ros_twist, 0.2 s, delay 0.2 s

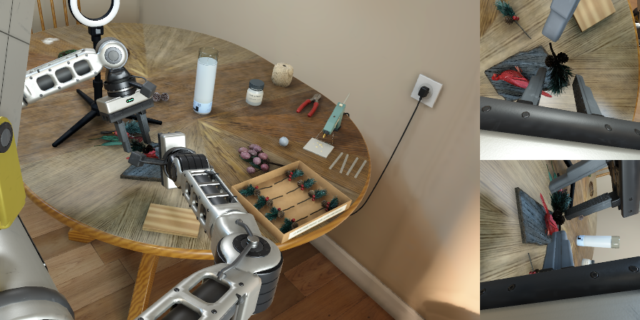R 476 313 114, 23 88 -42, 11 41 91, 0. L 448 374 111, 13 -32 -94, -99 -10 -10, 42. Camera 33 -388 700, 58 58 -57, 77 -62 15

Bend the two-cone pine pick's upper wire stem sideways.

right_twist: {linear: {x: 0.010, y: 0.022, z: -0.013}, angular: {x: 0.00, y: 0.00, z: 0.00}}
right_gripper: {position: 0.000}
left_twist: {linear: {x: 0.000, y: 0.000, z: 0.000}, angular: {x: 0.00, y: 0.00, z: 0.00}}
left_gripper: {position: 0.032}
